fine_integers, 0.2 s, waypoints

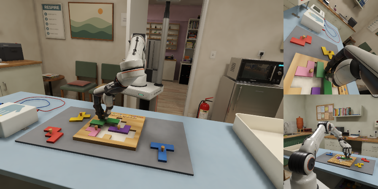R 676 170 71, -6 -8 -100, -9 -99 8, 4, tips 21 53 177, 34 78 179, 9 78 178, -14 58 86, -30 57 78. Base. Camera 1150 615 404, -84 -43 -32, -48 88 7
67554,17017,7095,30548,-1358,-828,376,2090,5296,17681,3405,7818,17901,938,7786,17794,-1420,5846,8591,-3035,5712,7800,0,0,0

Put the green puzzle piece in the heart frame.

67587,17087,6735,30542,-1349,-856,0,2183,5801,17542,3305,7426,17779,928,7740,17737,-1438,5877,8549,-3041,5696,7879,-1,-6,-2
